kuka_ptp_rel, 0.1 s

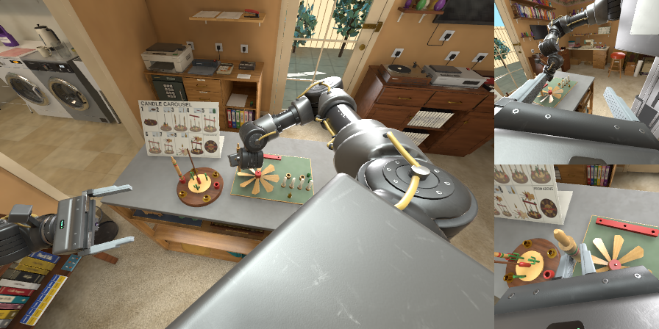R joints 78 49 -108 116 -58 -63 -13, 548 -360 169, 66 -24 -71, -34 -94 0, 15. L joints 60 43 -70 106 -34 45 -142, 427 54 368, -37 -93 -7, -88 37 -29, 110. Torso joints 924. Base. Head -39 50. Camera 110 -49 756, 50 -41 -76, -64 -77 0

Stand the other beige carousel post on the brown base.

R: PTP_REL {A1 0.51, A2 -1.85, A3 -1.09, A4 -0.57, A5 3.97, A6 0.61, A7 -4.69}
R: GRIP(8.4)
L: PTP_REL {A1 -0.06, A2 0.01, A3 -0.10, A4 -0.16, A5 -0.01, A6 0.12, A7 -0.21}
SET_torso({t1 1.1})
